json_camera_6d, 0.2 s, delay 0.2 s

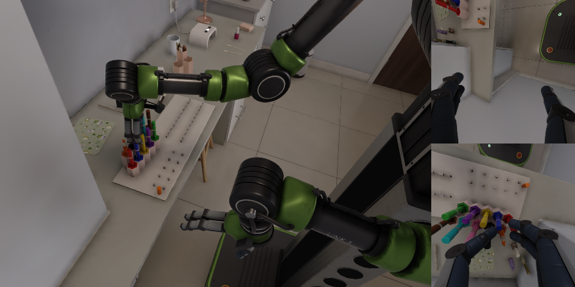R -238 -24 815, -11 74 66, -1 66 -75, 19, tips 0 -19 145, 12 18 147, -12 18 147. L 0 209 592, -54 44 72, 79 57 24, 126, tips 0 75 145, 12 -74 147, -12 -74 147. Base. Camera 785, 11 -66 -75
{"right": {"position": [-0.238, -0.024, 0.815], "rotation": [0.994, 0.089, 0.067, -0.010, 0.664, -0.748], "gripper": 0.019, "thumb": [0.000, -0.019, 0.145], "index": [0.012, 0.018, 0.147], "middle": [-0.012, 0.018, 0.147]}, "left": {"position": [0.000, 0.209, 0.592], "rotation": [0.309, -0.693, 0.651, 0.786, 0.572, 0.236], "gripper": 0.126, "thumb": [0.000, 0.075, 0.145], "index": [0.012, -0.074, 0.147], "middle": [-0.012, -0.074, 0.147]}, "base": [0.000, 0.000, 0.000]}

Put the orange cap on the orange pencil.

{"right": {"position": [-0.194, 0.074, 0.815], "rotation": [0.983, 0.184, -0.026, -0.140, 0.643, -0.753], "gripper": 0.020, "thumb": [0.000, -0.019, 0.145], "index": [0.012, 0.018, 0.147], "middle": [-0.012, 0.018, 0.147]}, "left": {"position": [-0.001, 0.209, 0.592], "rotation": [0.309, -0.693, 0.651, 0.786, 0.571, 0.236], "gripper": 0.126, "thumb": [0.000, 0.075, 0.145], "index": [0.012, -0.074, 0.147], "middle": [-0.012, -0.074, 0.147]}, "base": [0.000, 0.000, 0.000]}
